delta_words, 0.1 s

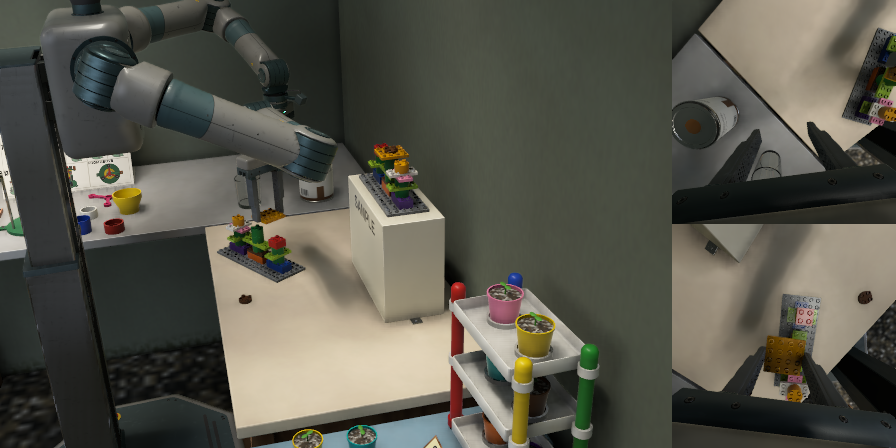R -214 779 1828, 1 100 0, -75 1 -66, 63. L -194 734 2086, 0 100 -1, -37 -1 -93, 80. Base. Camera 911, -2 41 91, 100 5 0

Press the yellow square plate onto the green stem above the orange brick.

R left 29 down 5 near 13 ccw 2 close 10 L right 0 tipaway 0 B500500500
